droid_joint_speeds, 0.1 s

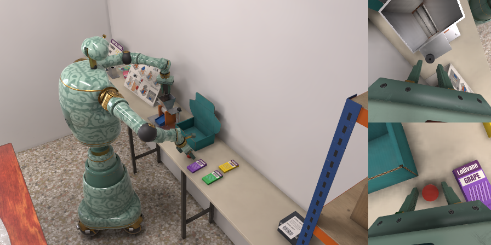R joints 63 86 -95 110 53 -42 69, 414 -471 16, 48 -6 -87, -11 -99 1, 59. L joints 93 8 -87 71 122 -110 -39, 528 8 182, 1 -2 -100, -68 74 -2, 37. Torso joints 368. Base. Camera -441 -1697 1344, 44 68 -59, 84 -55 0

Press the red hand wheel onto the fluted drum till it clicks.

[0.00, 0.01, 0.00, 0.00, -0.01, 0.01, 0.00, 0.46, 0.01, -0.03, 0.00, -0.02, 0.01, -0.01, 0.01, 0.66, 0.000, 0.000, 0.000, 0.00]
